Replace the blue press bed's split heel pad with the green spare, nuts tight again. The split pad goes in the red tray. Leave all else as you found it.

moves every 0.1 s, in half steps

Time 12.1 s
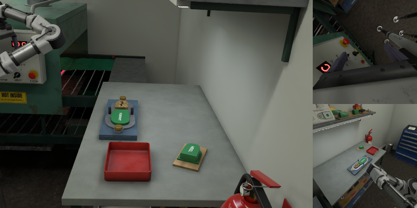C523 R308604651514599506459511409110e380572613

hold
B503498500
B511494501
B522488502
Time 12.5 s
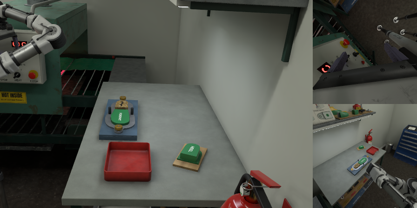C523 R310604649514599506460511409110e381572613

B533482504
B542477505
B550472505
B555469505
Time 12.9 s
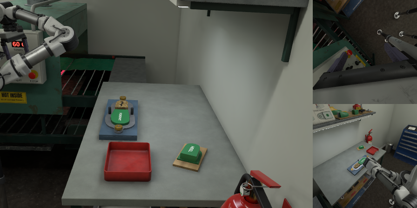C523 R328604640514599506461511409110e397572605

B559467506
B560467507
B559468507
B555470506
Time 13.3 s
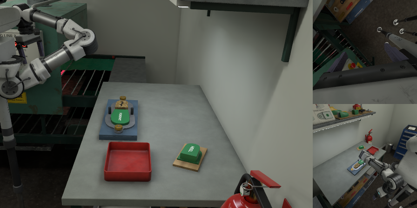C523 R351604628514599506462511408110e421572594

B549473505
B541477504
B532482503
B522488502
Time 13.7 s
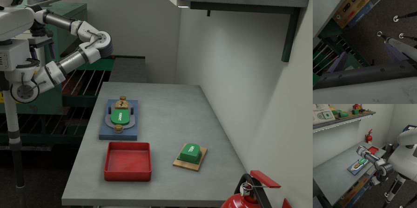C523 R367604620513599507463511408110e439572587

B511494501
hold
hold
hold
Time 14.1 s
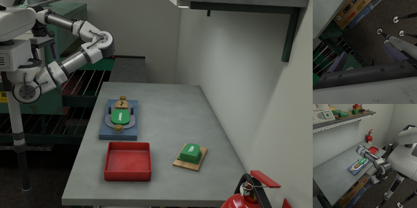C523 R368604619514599507464511408110e442572585

hold
hold
hold
E499504
E493520
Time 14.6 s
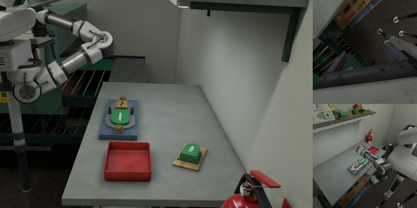C523 R368604619514599507464511408110e442572585

E485540
E481552
E484543
hold
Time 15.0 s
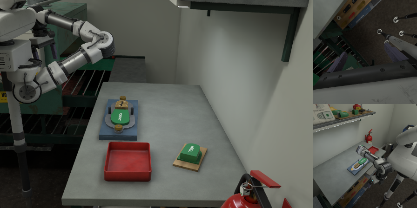C523 R368604619514599507464511408110e442572585

hold
hold
hold
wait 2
R514502501504516502460e510522503
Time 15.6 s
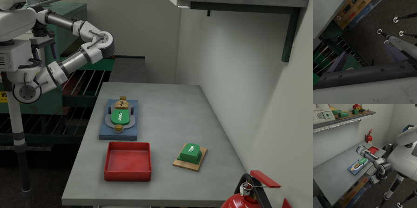C523 R368604619514599507464511408110e442572585

R530504499508534501460e521548508
R544508500512548503460e526562503
R532506499510536503500e518542498
hold
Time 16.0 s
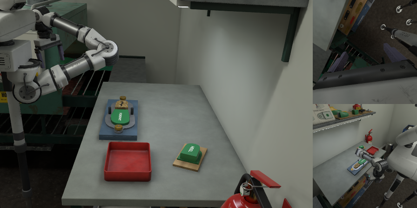C523 R375605619513599510440516421099e446582586

R500498500500502500460
R498500500500500498464
R500500500
R500500500500500500500
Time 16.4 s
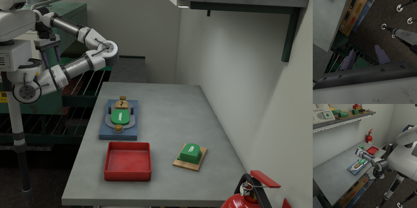C523 R375605619514598510440517422052e446581586

hold
hold
R522506498e515502470
R548514497e530502435
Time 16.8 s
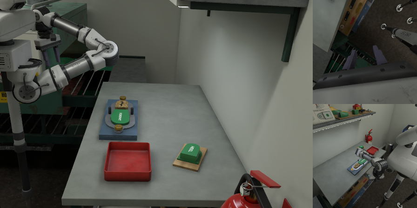C523 R377605619514599510440516422049e447582584

R580524496500502500500e540502393
R598530494502506502500e538498361
R610534493502524504500e524480335
R612532493505544506500e506472339
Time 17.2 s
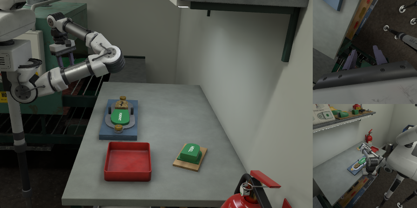C523 R396611618513599510434516427049e454580557

R604528494507572509500e495484372
R590524495509594511500e493494406
R576520496509604511500e493498432
R566516497509608511500e493498450
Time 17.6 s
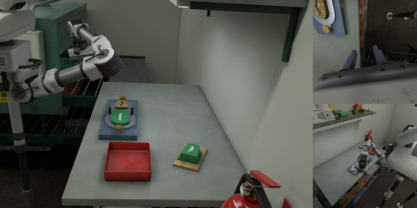C523 R415617617511599508403512479049e453578536

R562514496509608511500
R562514496507608511500
R562514496505608510500
R562514496505608510500e496504478
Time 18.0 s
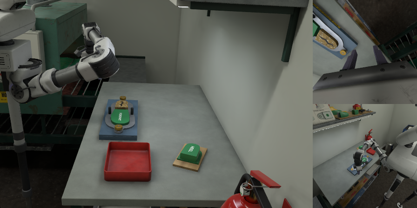C523 R428620616507600506416503554049e450576527

R562516496505608508500e496506482
R562516496503610508500e494500484
R562514496501610508500e501508492
R562514496501608506500e501506494
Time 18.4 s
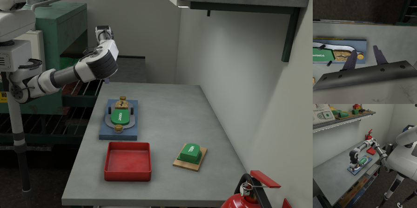C523 R441623615504600503478498598049e450577525

R562516496501608506500e504510496
R562514496500608504500e504510498
R558514496500604504500
R554514497498596504500
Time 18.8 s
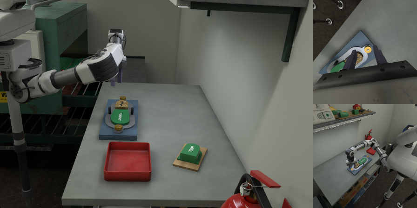C523 R454626614501600501552498585049e451579524

R542508498498576502500
R528506499498550500500
R514504501500526500500
hold
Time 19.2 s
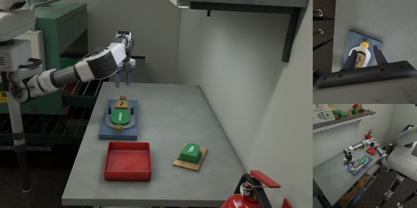C523 R460628614500600500581500558049e450577524

hold
hold
hold
R499520492
R499544486e501514486
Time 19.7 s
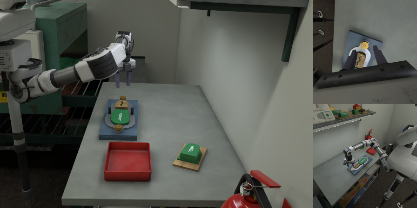C523 R460629614500600500582500558049e450578524

R500562484e502520484
R499564488
R499556492
R500544496
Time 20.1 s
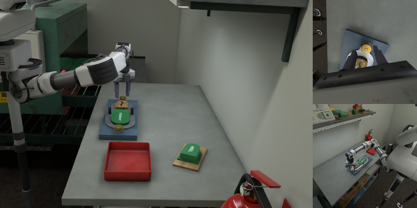C523 R460641611500600500582500558049e451583521

R500524500
hold
hold
R500500500498500500467
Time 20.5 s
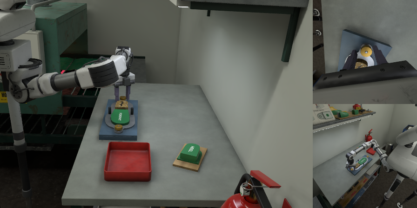C523 R460645611500600500582500558049e451584521

hold
R500500500500500500500
hold
hold
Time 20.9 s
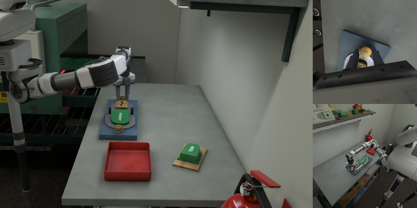C523 R461645611500600501582499557031e452584521

hold
hold
hold
R493498495498452502500
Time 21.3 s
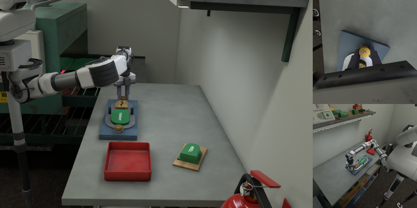C523 R461645611500600500581499559030e452584521

R493498495498406502500e508526497
R493498495498384502500
R491498493498382502500e508530497
R491498493498380502500e506526497
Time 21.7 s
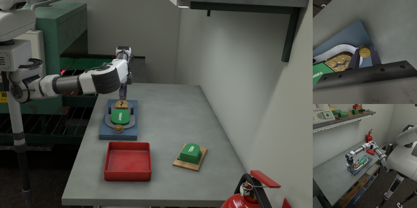C523 R461645612501600501513499599029e453590521

R495498492498380502500e506526497
R495498492498380502500e506528499
R495498490498380502500e506528501
R495498490498382502500e504524498
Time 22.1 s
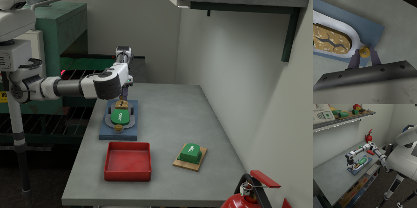C523 R461645612501600501435500576029e455596522

R495498490498382502500e504524500
R495498490498380502500e504526504
R495498490498380502500e504524504
R495498490498380502500e500508500
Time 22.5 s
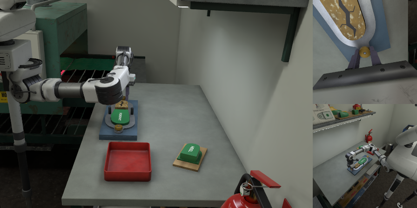C523 R461645612500600501400500502029e456601522

R495498490498382502500e495484492
R495498490498382502500e498490496
R495498490498382502500e502510500
R495498490498380502500e502516500
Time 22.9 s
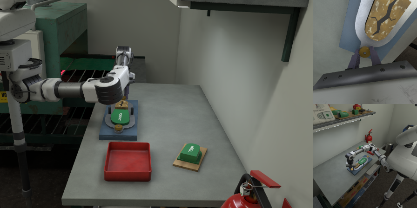C523 R461645612500600501431501427029e456601522

R495498490498380502500e498492498
R495498490498380502500e495484492
R495498490498382502500e500502498
R495498490498382502500e502514498
